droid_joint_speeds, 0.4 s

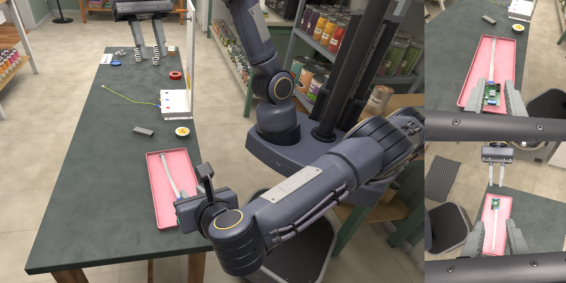R joints 30 14 22 57 7 99 104, 473 -326 371, 22 50 -84, 92 -39 1, 31. L joints -20 77 -4 29 42 94 77, 555 -154 128, -46 -72 -51, -84 54 1, 26. Torso joints 452. Camera 854 73 584, -66 -41 -63, -57 82 7

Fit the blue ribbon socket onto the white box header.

[0.00, 0.00, 0.00, 0.00, 0.00, 0.00, 0.00, 0.72, 0.00, -0.01, 0.00, 0.00, 0.00, 0.01, 0.00, 0.76, 0.000]
